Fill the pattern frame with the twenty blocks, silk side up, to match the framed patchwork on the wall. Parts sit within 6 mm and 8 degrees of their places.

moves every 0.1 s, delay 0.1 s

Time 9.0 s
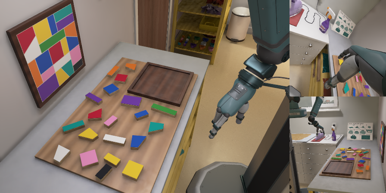C542 R555626362500600499414499449058t515495624i516593625m506544574e545494360

R458503506499508502500t500505500i500498500
R451502509499510503500i500497500
R449500512499510503500t500502500i500499500
R450498515499510503500
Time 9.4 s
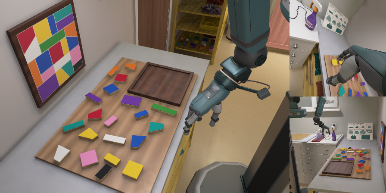C542 R536627364496600498408495461048t515503624i516589625m506544574e541491369

R451496518499510503500
R451495521500509503500
R452493524500509503500
R455492526500509503500
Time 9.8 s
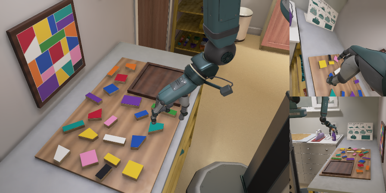C542 R514625372492600498404491475047t515504624i516589625m506544574e538488381

R457490528500509503500
R458488530500509503500
R459487532500509503500
R461487534500508503500
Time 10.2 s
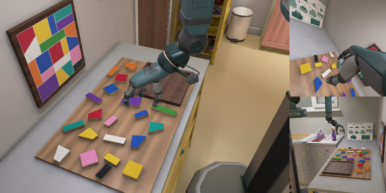C542 R495621383488599498401487488047t515504624i516589625m506544574e537485391

R463485536500508503500
R466484538500508503500
R468483539500508502500
R469482540500508502500
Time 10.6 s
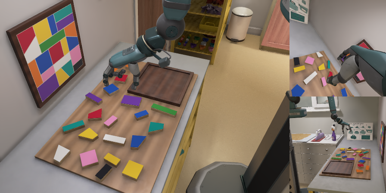C542 R479614399484599500401484501047t515504624i516589625m506544574e538482401

R472481541501507503500
R476482540501507503500
R480484535500506502500
R485487529500505501500
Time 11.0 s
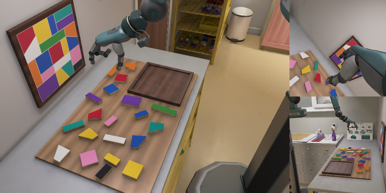C542 R467607415481598502403481511047t515504624i516589625m506544574e539480410

R490490521501503501500
R494493513501502501500
R498497507
hold
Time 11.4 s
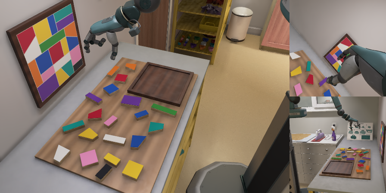C542 R462603423480598503403479515047t515504624i516589625m506544574e541479414

R500500501
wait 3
R500501500
R500505500e500505500
R500511500e500511500
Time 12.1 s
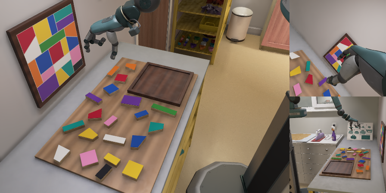C542 R462603424480598504403479516047t515504624i516589625m506544574e541479414

R500516500e500516500
R500519500e500519500
R500524500e499523500
R500525500e498525500
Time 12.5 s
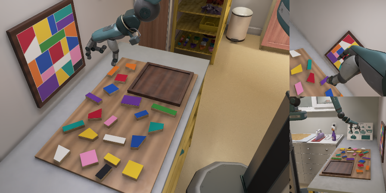C542 R462611424480598504403479516047t515504624i516589625m506544574e540485415

R500522500e499522500
R500520500e500520500
R500520500e500520500
R500519500e500519500
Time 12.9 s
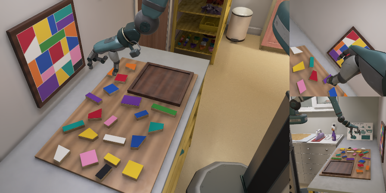C542 R462621424480598504403479516047t515504624i516589625m506544574e540495415

R500518500e500518500
R500518500e500518500
R501518500e501518500
R501519500e501519500
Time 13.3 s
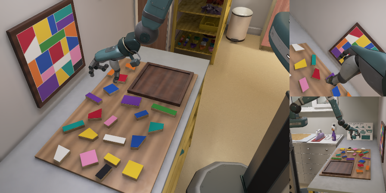C542 R462629424480598504403479516047t515504624i516589625m506544574e540504415

R500520500e500521500
R499521500e500521500
R500522500e500522500
R500522500e500522500
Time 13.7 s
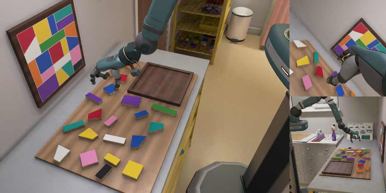C542 R462638423480598504403479516047t515504624i516589625m506544574e540513415

R500520500e500521500
R500520500e500520500
R500520500e500520500
R500519500e501519500
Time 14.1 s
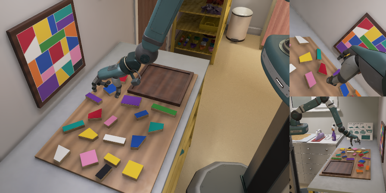C542 R462648423480598504403479516047t515504624i516589625m506544574e540522415

R500515500e502516499
R500510500e502511500
R500504500
hold
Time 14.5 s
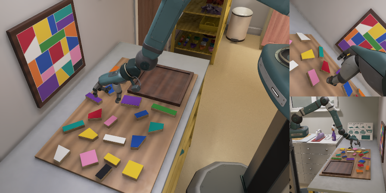C542 R462653423480598504403479516047t515504624i516589625m506544574e541529414

hold
hold
hold
R495504500501498498500t500502500i500496500
R489510500503496496500t500509500i500490500m500500499
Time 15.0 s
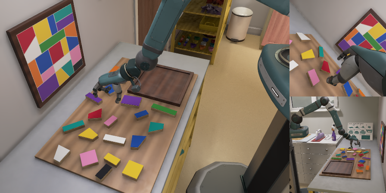C542 R462653423480598504403479516047t515504624i516589625m506544574e541529414

R481520499506492492500t500504500i500495500m500499500
R475530499509488490500t500501500i499500500m500500501
R474533499509488490500m500500501
R477532499507489491500
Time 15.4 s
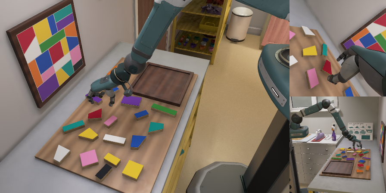C542 R455662423489599511401489503039t515509624i516583625m506543574e536538414

R484524499505492494500
R491515500503495497500i500501500
R496506500501498499500
hold
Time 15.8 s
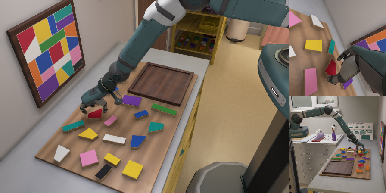C542 R448672424498598518401500490042t515508624i515585625m506544575e532551413

hold
R500500500
hold
hold
hold
R500500501
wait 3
R500504500
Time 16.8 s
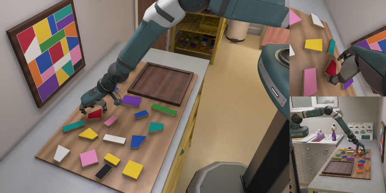C542 R448673424498598518401500490042t515507624i515586625m506544575e532552413

R500509499
R500510499
R501509500
R501505500
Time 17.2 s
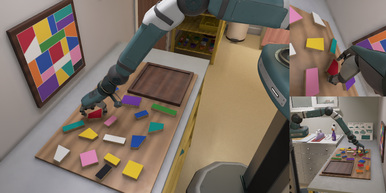C542 R447676423498598518401500490042t515507624i515586625m506544575e531555413

hold
hold
Rt500505500i501494500
hold
Rt500505500i500494500
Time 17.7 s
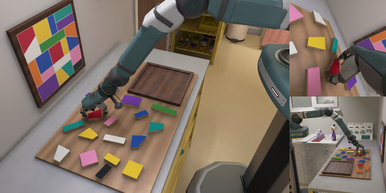C542 R448677423498598518401500490041t515508624i515585625m506544575e531556413

Rt500504500i500495500
Ri500495500
Rt500502500i500497500m500500499
Rt500506500i500494500m500500497
hold
R500501500t501507500i501493500m500500497
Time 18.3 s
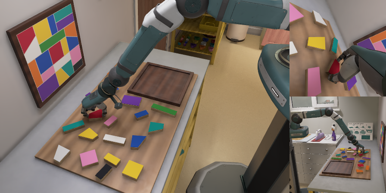C542 R448677423498598518401500490034t515512624i515579625m506544574e531556413

Rt501508499i501493499m500500497
Rm500500497
Rm500500497
hold
R500500501499501500500t500507500m500500497
R500500501498503500500
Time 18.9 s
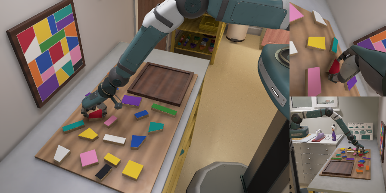C542 R448677423498598518401500490033t515513624i515578625m506544568e531556413

R499500501495506500500
R499500502492510500500m500501498
R500500502490513500500
R500501502490514500500
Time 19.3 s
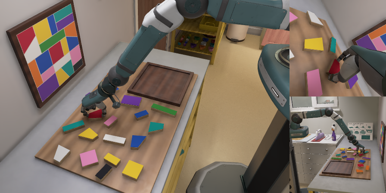C542 R447677424499599511400499499033t515512624i515578625m506544566e531556414

R500501502489515501500
R501500502489516502500
R501500503489515503500
R501501503490515503500
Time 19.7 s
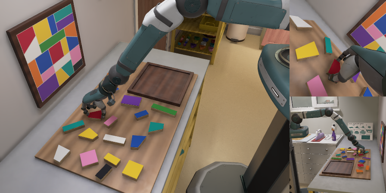C542 R448677424499600495402500522034t514512624i515578625m506545565e531556415

R502501502490515504500
R502501502490515505500
R501501502490514505500t502508500
R501501502490514506500
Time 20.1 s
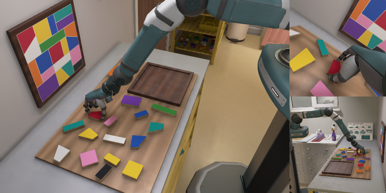C542 R448677424490598481410499543034t514512624i515578625m506545565e532556416

R502501502490514507500
R503501501490514507500
R503501501490513508500
R502502501490512509500
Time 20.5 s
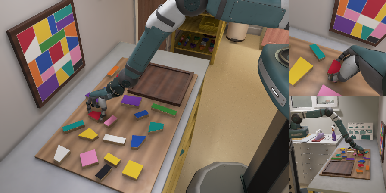C542 R448677424476592469421500561034t515513625i515578625m506545565e532556417

R502502501490512510500
R503502501490511510500
R502501501492508509500
R501501501495505506500
